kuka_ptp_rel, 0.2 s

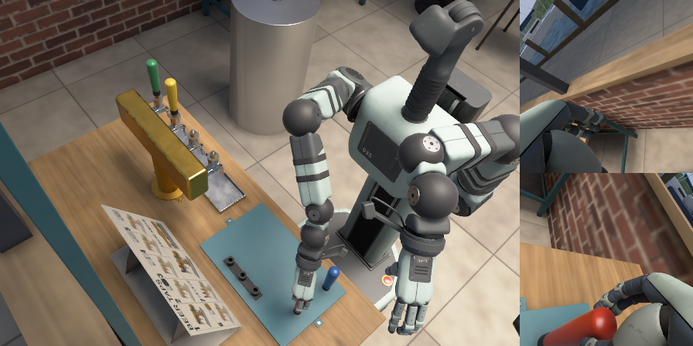R joints 117 -13 47 91 25 9 -22, 477 140 124, -1 0 -100, 76 65 0, 25, tips 12 21 104, 20 59 105, 5 59 105, -9 34 51. L joints 166 5 17 71 74 -47 -13, 498 304 542, 1 0 -100, -66 -75 0, 81, tips 13 10 103, 18 -89 104, 3 -89 105, -11 -90 102. Torso joints 691. Base. Camera 862 337 1237, -39 -43 -81, -80 60 7

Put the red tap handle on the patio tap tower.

R: PTP_REL {A1 3.60, A2 2.03, A3 1.40, A4 2.21, A5 0.49, A6 -2.13, A7 0.25}
R: GRIP(10.0)
R: SET_ring({ring_x 0.0, ring_y 0.5, ring_z -1.0})
